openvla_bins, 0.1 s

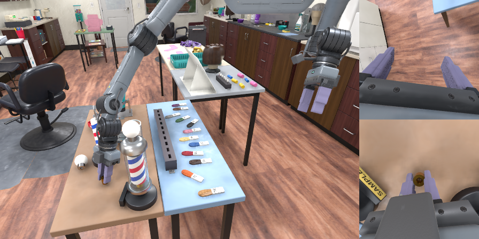R -289 225 852, -17 96 22, -84 -26 49, 22. L 402 -34 684, -26 96 12, 15 -8 98, 94. Camera 641, -2 -87 -50

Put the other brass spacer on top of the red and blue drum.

128 115 121 128 122 124 48 128 128 128 128 128 128 255
